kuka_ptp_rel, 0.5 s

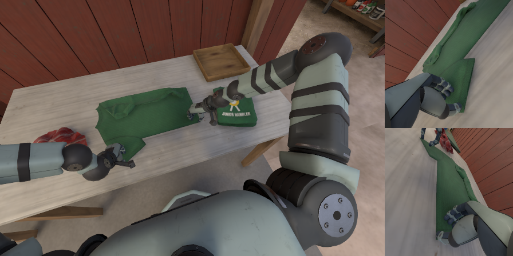R joints 117 35 24 108 1 0 -76, 489 -158 813, 0 0 -100, 62 79 0, 26, tips 13 20 104, 18 58 105, 3 59 105, -11 59 102. L joints 112 42 40 136 47 48 -11, 404 196 814, 0 0 -100, -100 0 0, 26, tips 13 -20 104, 18 -58 105, 3 -59 105, -10 -59 102. Torso joints 699. Base. Head -18 60. Camera 118 -21 1415, 47 -15 -87, -31 -95 0

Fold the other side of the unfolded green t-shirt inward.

R: PTP_REL {A1 -0.58, A2 -0.79, A3 0.49, A4 -0.79, A5 0.01, A6 -0.05, A7 0.56}
R: GRIP(2.5)
R: SET_thumb({thumb_x 1.6, thumb_y 15.9, thumb_z -3.6})
R: SET_index({index_x -0.1, index_y -9.5, index_z -2.3})
R: SET_middle({middle_x 0.0, middle_y -5.5, middle_z -0.6})
R: SET_ring({ring_x 0.0, ring_y -4.0, ring_z 0.0})
L: PTP_REL {A1 -0.53, A2 0.30, A3 -0.02, A4 -1.33, A5 -1.36, A6 -0.43, A7 -1.93}
L: GRIP(3.2)
L: SET_thumb({thumb_x 0.9, thumb_y -16.2, thumb_z -4.2})
L: SET_index({index_x -1.0, index_y 7.9, index_z -1.9})
L: SET_middle({middle_x 0.0, middle_y 5.0, middle_z -1.9})
L: SET_ring({ring_x 0.0, ring_y 4.7, ring_z 0.0})
